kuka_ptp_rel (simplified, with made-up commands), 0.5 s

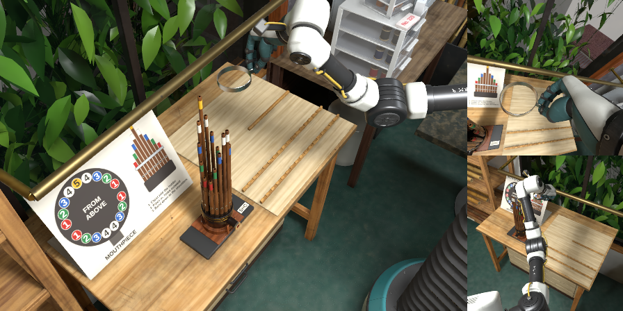R joints 67 38 69 -16 -109 58, 484 -630 453, 21 -6 -98, -9 -99 4, 0, tips 15 39 124, 23 53 125, 7 53 125, -10 43 56, -22 42 51. Torso joints 360. Base. Camera 1003 69 1136, -35 -54 -76, -84 55 0

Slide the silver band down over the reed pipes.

PTP_REL {A1 14.69, A2 -11.15, A3 -10.91, A4 -6.29, A5 5.82, A6 -5.66}
